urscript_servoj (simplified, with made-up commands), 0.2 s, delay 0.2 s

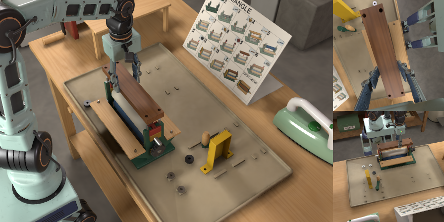R joints -49 3 -32 114 2 63 106, 391 116 238, 1 0 -100, -100 0 -1, 59. Torso joints 369. Base. Camera -9 -695 1112, 37 55 -75, 83 -56 0
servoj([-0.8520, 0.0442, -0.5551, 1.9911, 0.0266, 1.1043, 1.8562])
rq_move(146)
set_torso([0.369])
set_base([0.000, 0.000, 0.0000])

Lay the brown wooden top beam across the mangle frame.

servoj([-0.8541, 0.0571, -0.5504, 2.0024, 0.0188, 1.0867, 1.8665])
rq_move(163)
set_base([0.000, 0.000, 0.0001])
